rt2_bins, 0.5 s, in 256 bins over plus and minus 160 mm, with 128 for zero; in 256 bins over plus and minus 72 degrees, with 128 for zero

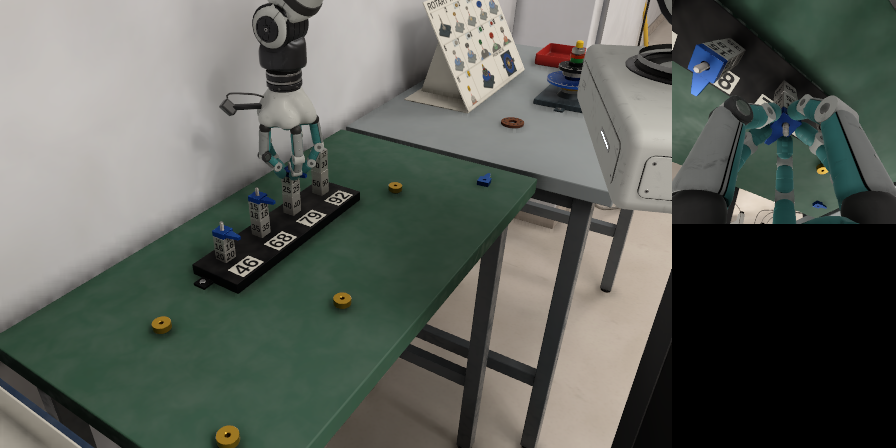R 603 -192 114, 0 0 -100, -60 -80 0, 25, tips 0 -18 147, 19 -6 147, 12 17 147, -12 18 147, -20 -7 147. Base. Camera 295 741 599, 20 -83 -53, -97 -22 -2

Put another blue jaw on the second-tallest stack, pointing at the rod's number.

0 127 127 144 128 128 129 190 128 118 128 136 125 128 134 134 128 122 134 128 120 126 128 128 128 128
